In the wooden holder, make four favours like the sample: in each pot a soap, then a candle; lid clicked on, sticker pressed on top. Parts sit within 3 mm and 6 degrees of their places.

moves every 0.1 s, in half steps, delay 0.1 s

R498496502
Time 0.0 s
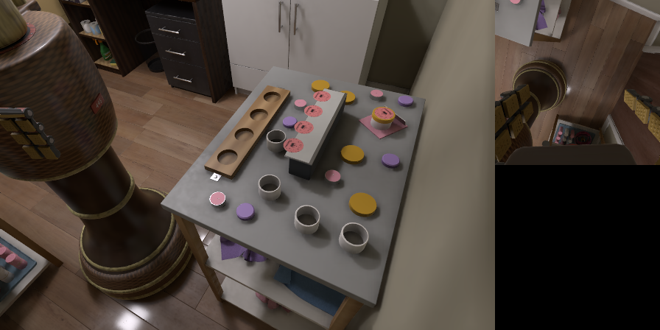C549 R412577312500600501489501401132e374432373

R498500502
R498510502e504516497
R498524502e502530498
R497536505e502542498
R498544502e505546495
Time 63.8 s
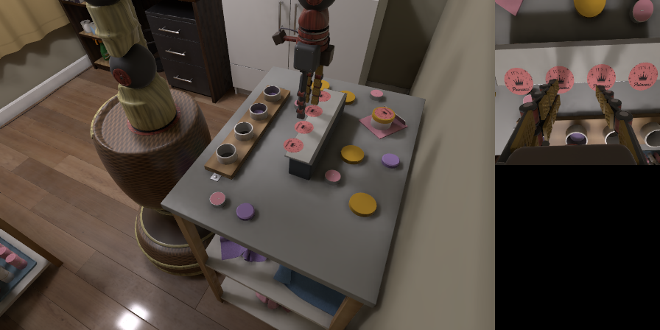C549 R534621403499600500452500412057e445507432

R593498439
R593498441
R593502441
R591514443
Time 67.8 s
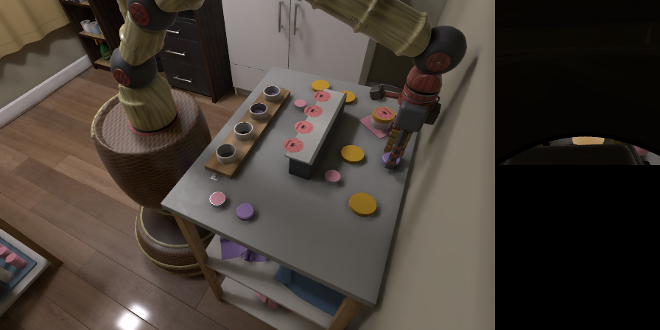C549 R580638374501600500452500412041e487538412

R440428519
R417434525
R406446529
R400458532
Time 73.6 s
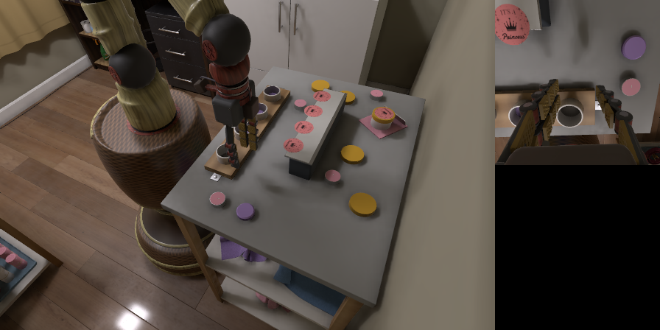C549 R486626367500600501452501412057e425504427

R498516397
R498514409
R498510431
R498506456
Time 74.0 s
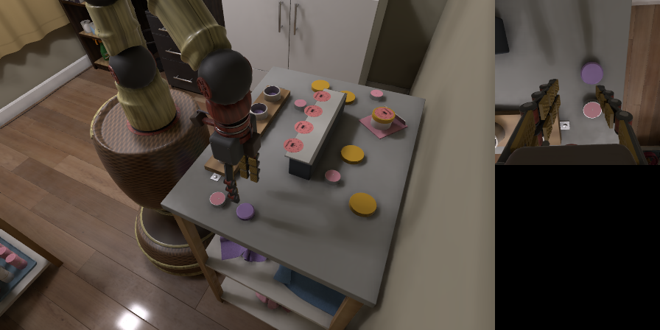C549 R486630346500600501452501412057e431508415

R499500482
R499498496
hold
hold
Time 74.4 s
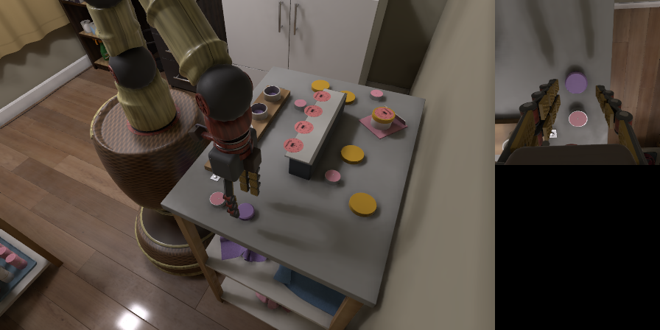C549 R486631342500600500452500412057e432509413

hold
hold
R499496504
hold
hold
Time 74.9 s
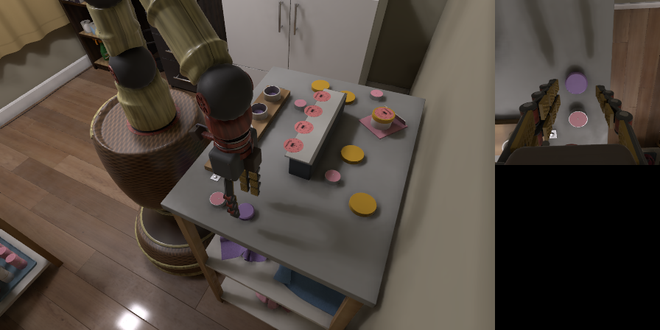C549 R486631342500600500452500412057e432508413

R498498502
hold
R498500502
R500518502
R502538502500502500491
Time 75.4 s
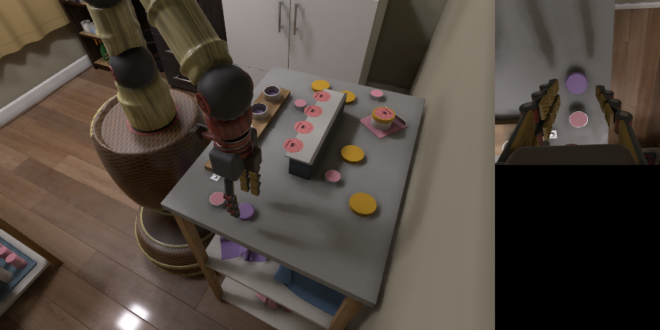C549 R486631342500600500452500412057e432509413

R500546502
R500536502
R497520505
hold
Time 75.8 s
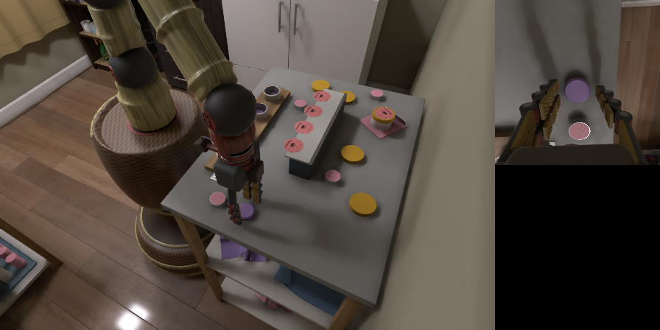C549 R487641342500600500451500413052e435511410

hold
R498494500500500498489
R500496500
hold
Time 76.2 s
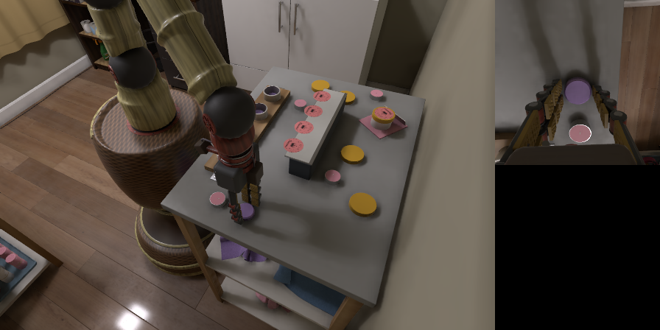C549 R486641342500600500451500413042e435511410

hold
hold
R498498502500500500494
hold
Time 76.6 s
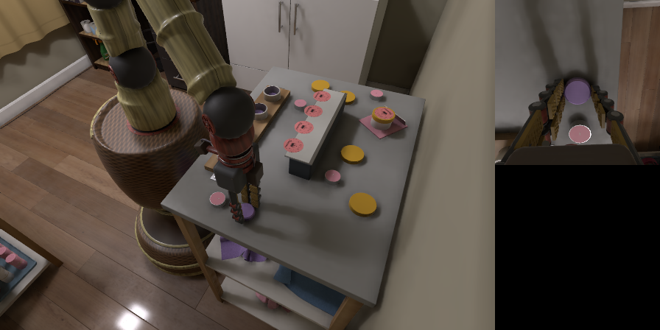C549 R487641342500600500451500413041e435511410

hold
R498478502
R497458507
R496440525
R494438548
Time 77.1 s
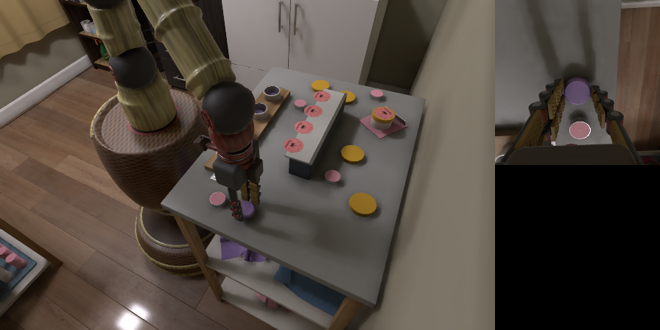C549 R486636343501600500451500413041e432509414

R494446570
R494462589
R493476597
R493482597
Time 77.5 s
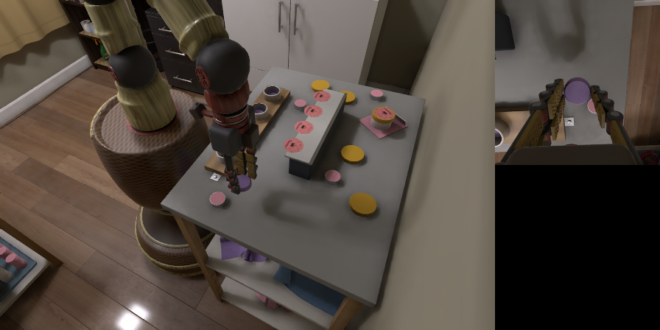C549 R485627356500600499451500413041e426505424

R492488591
R492492579
R494496558
R496498535
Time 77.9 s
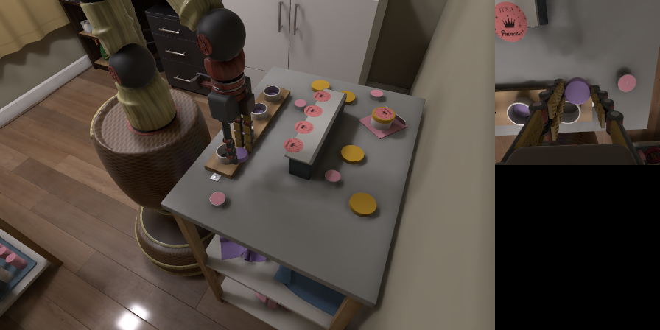C549 R484624376500600499451499413041e417502437

R499498516
hold
hold
hold
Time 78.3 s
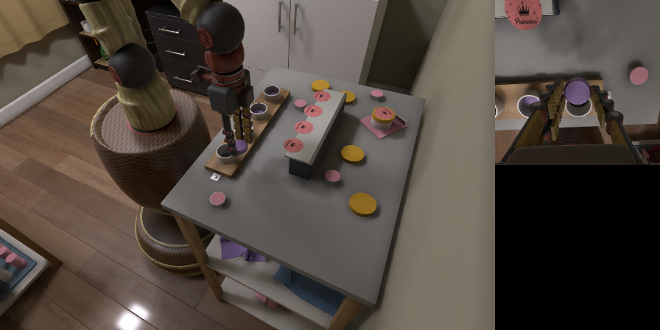C549 R484624379500600500451500413041e416502437

R487502506
R474506515
R463510521
R460510524
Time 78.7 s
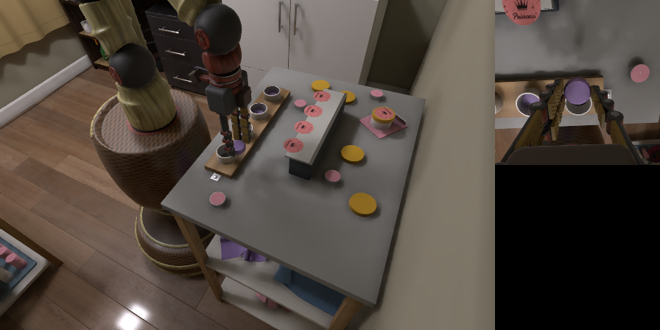C549 R481626381501600500451500413041e413502440

R465508521
R476506514
R487510506500498502500
R494514501
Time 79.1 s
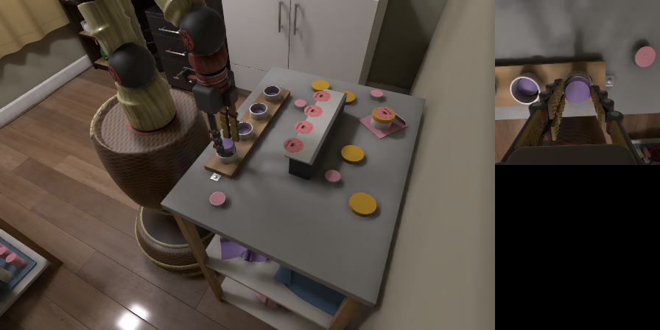C549 R474628385501600500451500413041e410502443

R498516500
R500514500
hold
R498500500
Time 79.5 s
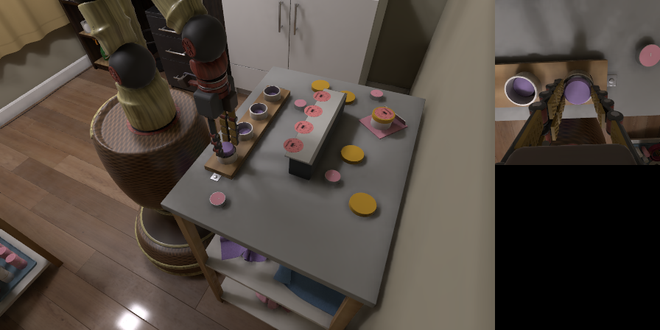C549 R474632385500600500452500412041e412502441

hold
hold
R498498500500500500510
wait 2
R498496500
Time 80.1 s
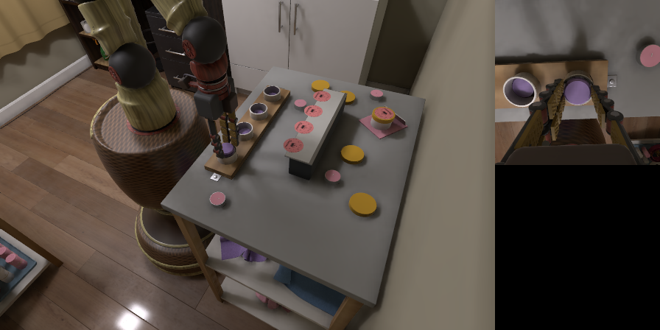C549 R474632385500600500452500412041e412502441

hold
hold
R498494500
R497480492
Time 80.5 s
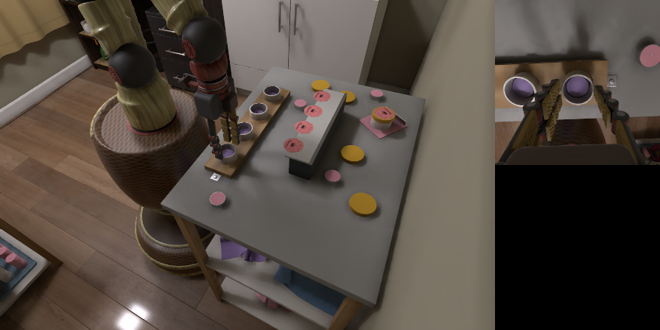C549 R474632385500600500452500412051e412502441

R496466480
R491468451
R486482421
R485496403
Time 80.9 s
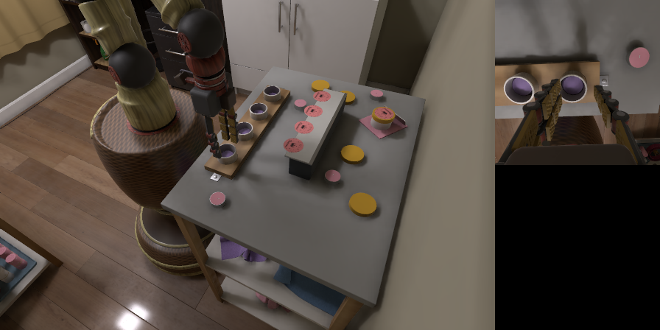C549 R473626378500600500452500412051e413502439

R484504399
R481512408
R484518422
R488518445
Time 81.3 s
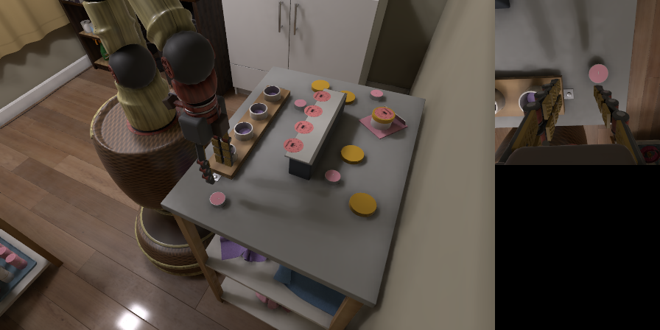C549 R470628358500600501452501412051e420504427

R492512467
R496504487
hold
hold
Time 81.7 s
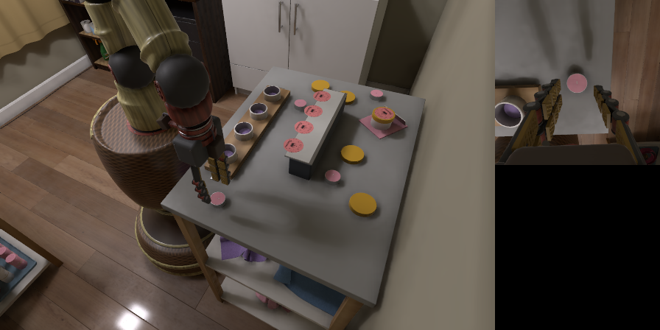C549 R469631351500600501452501412051e422505424

R498498502
R498502500
R500520502
R502538502498500500492
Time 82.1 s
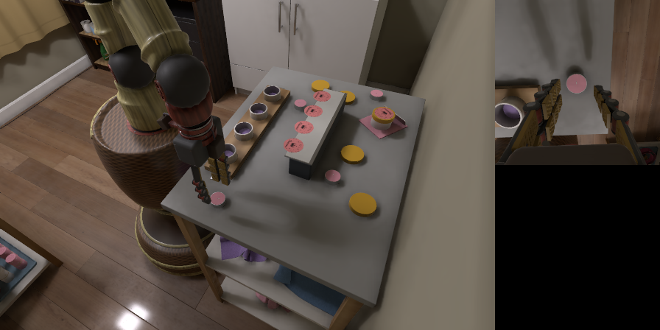C549 R469632351500600500452500412051e422505423

R503542504
R500534502
R498518502
hold
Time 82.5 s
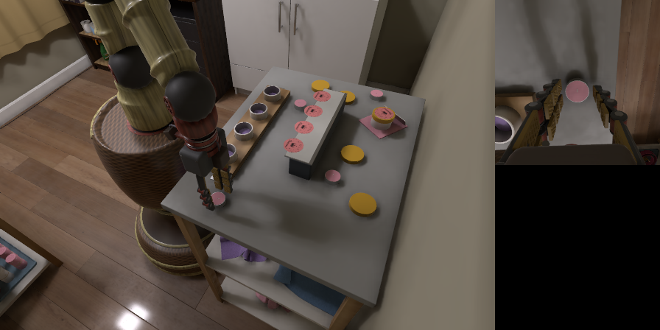C549 R470640351499600500452500412043e425507419

hold
R498496502500500498490
hold
hold
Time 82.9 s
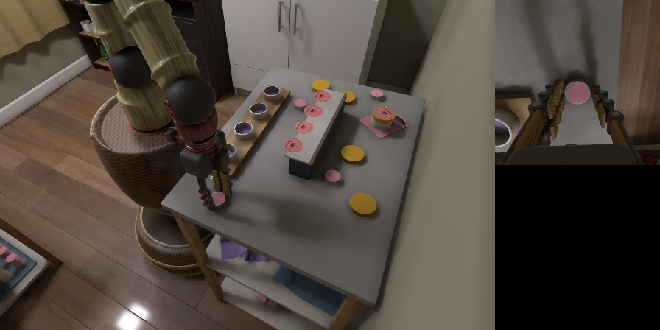C549 R470640351500600500452500412040e425507420

hold
hold
R498498502500500500496
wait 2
R498474502
R501452506
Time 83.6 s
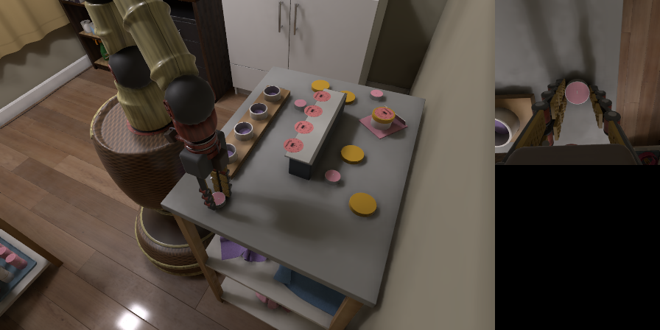C549 R470640351500600500452500412036e424506420

R511432525
R523430551
R536442575
R542464588
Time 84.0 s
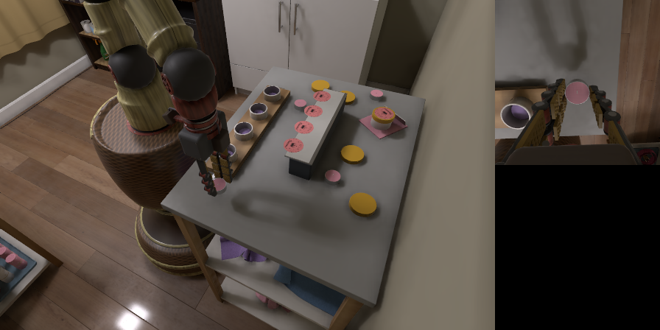C549 R472629356500600499452499412036e421504428

R545482589
R539492582
R529496562
R517498540
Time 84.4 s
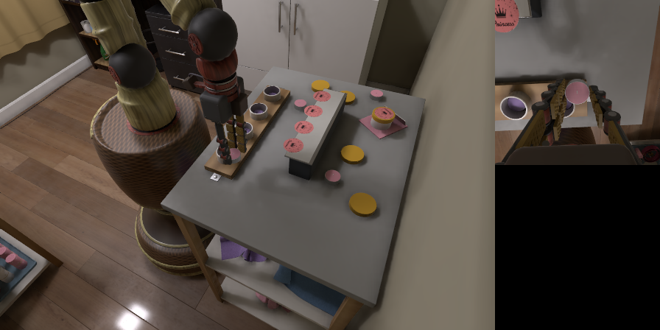C549 R481624374500600498452498412036e417502436

R507498519
R501498506
hold
hold
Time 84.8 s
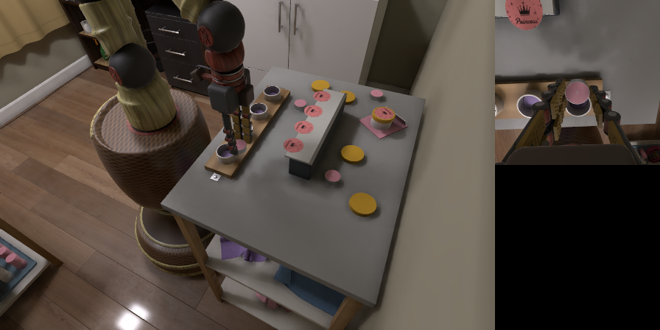C549 R484624379500600500452500412036e416502438

hold
R487502506
R474508515
R463512521
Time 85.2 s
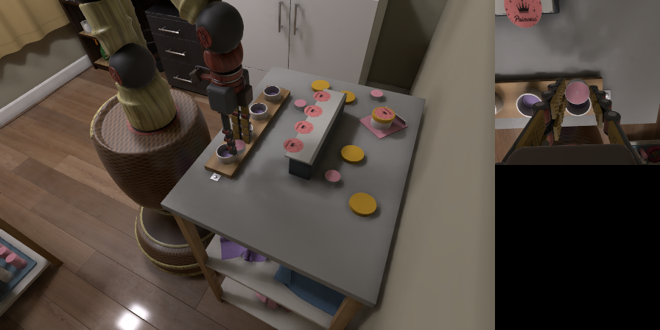C549 R481625380500600500452500412036e415502439

R460510524
R467510520
R476508514
R487510506
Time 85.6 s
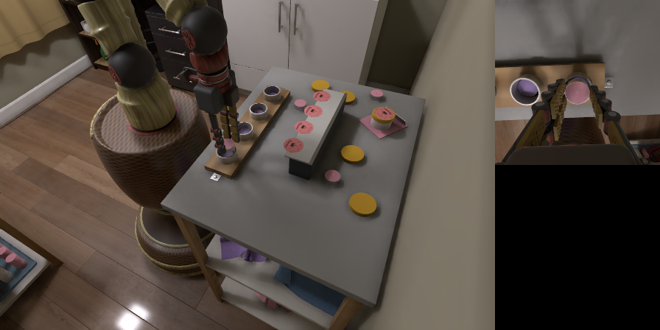C549 R475628384500600499452500412036e410502443

R494514501
R498516500
R498514500
R498506500
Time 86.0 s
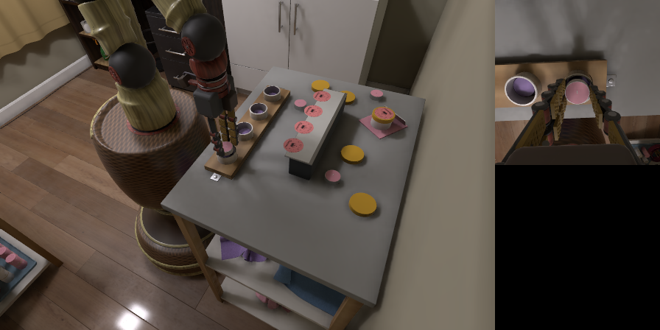C549 R474631384500600500452500412036e411502442

R498500500500500500517
hold
hold
hold
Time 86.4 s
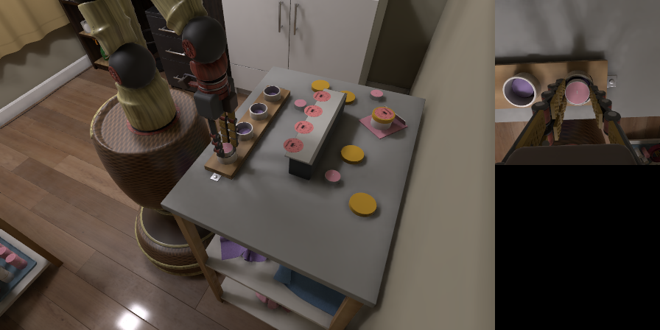C549 R474632384500600500452500412040e412502441

hold
hold
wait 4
R498498498
hold
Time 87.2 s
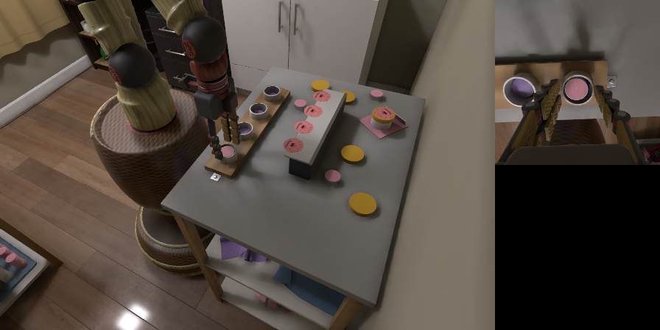C549 R474632384500600500452500412053e412502441

hold
hold
R506476499
R517458495
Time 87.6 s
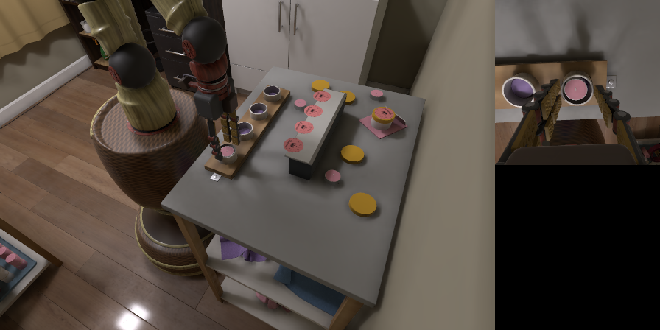C549 R474632384500600500452500412053e412502441

R546454486
R573464477
R594470469
R600476468
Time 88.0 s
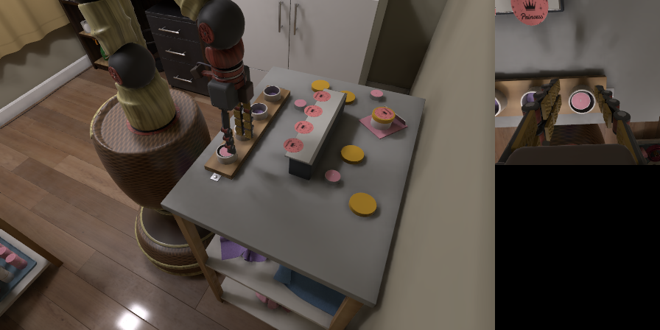C549 R486623381500600499452499412053e415502439

R598486470
R598492468
R598496468
R600498468
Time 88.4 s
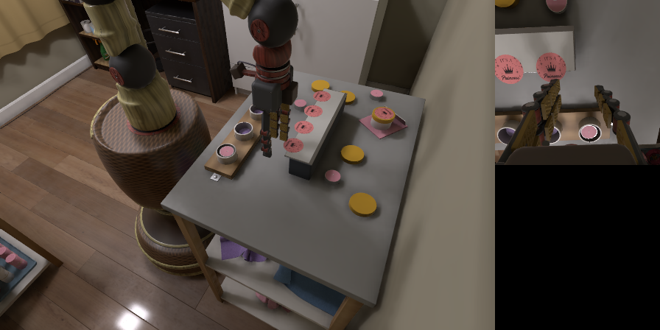C549 R508621373499600500452499412053e431504429

R600498470
R598498470
R590498471
R581498475
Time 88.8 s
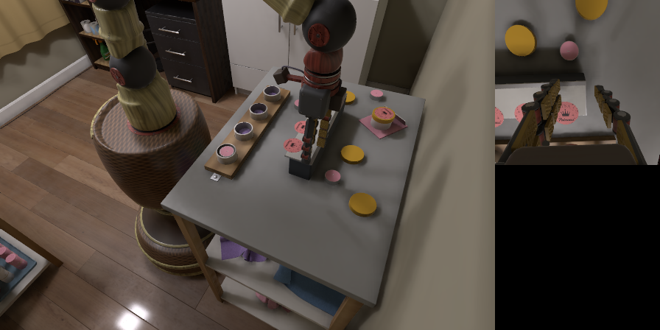C549 R529621367499600500452499412053e447510420

R560496481
R539496489
R517494495
hold
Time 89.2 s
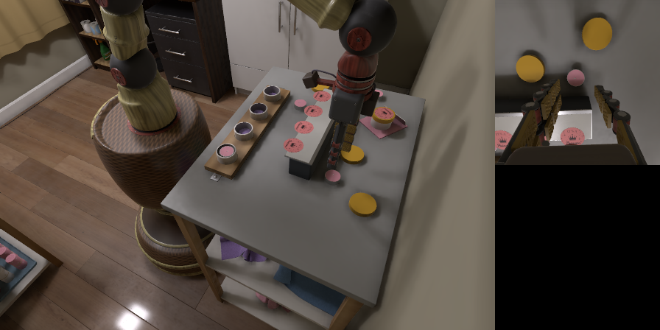C549 R541621363499600500452499412053e457515414

hold
hold
hold
R499514504
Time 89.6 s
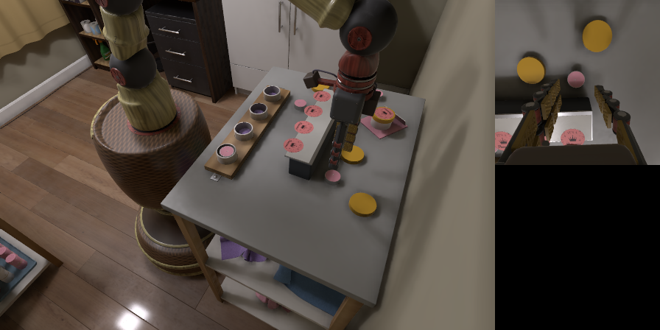C549 R541621363500600500452500412053e457515414

R497534505
R497550505
R498554502
R498554502
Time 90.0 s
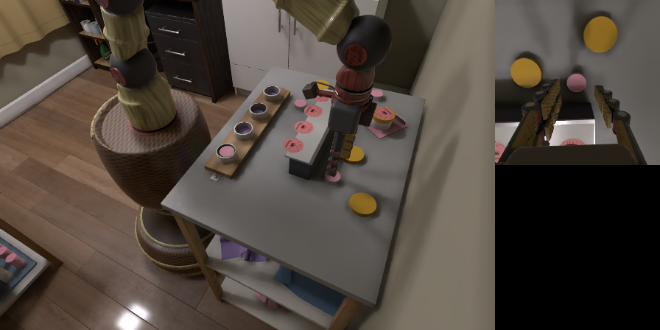C549 R541629363500600500452500412053e459517413

R496550503500500500490
R498536502
R496526503
R498510502
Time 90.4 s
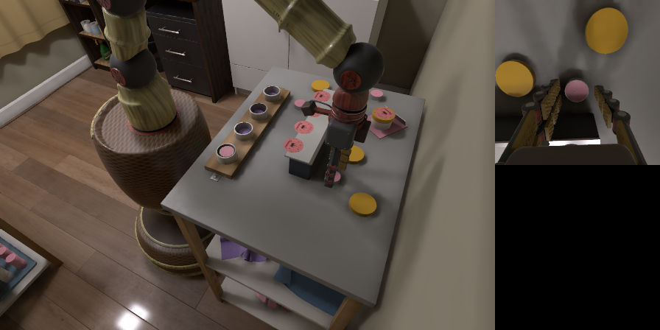C549 R541639363499600500452500412052e462520412

hold
hold
R498496502500500498490
hold
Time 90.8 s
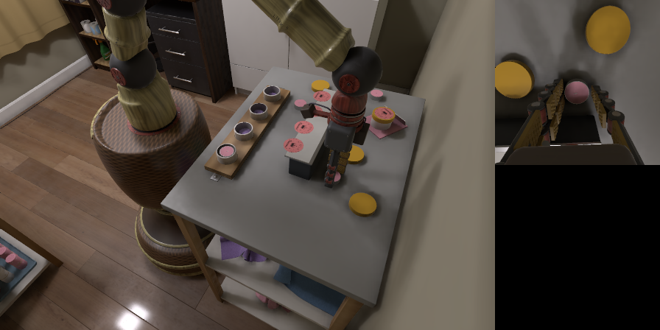C549 R541640363500600500452500412040e462521411

R498496500
hold
hold
R498496502500500500496
hold
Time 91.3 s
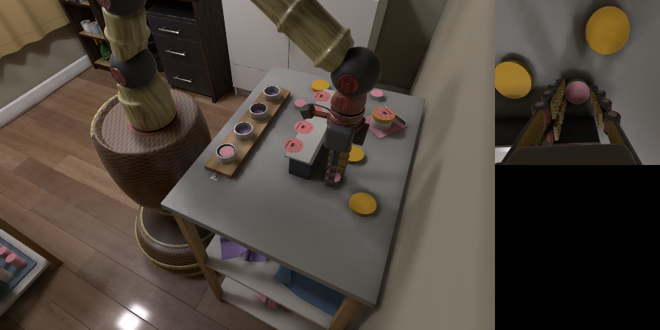C549 R541640363500600500452500412036e462521411

hold
hold
hold
R499496504
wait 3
R498472500
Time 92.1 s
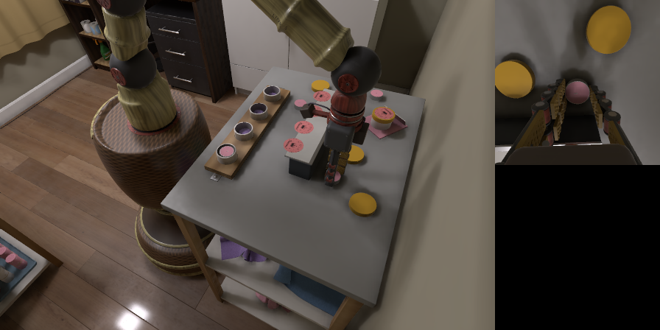C549 R541640363500600500452500412036e462521411

R498446500
R498416502
R493406507
R470416526
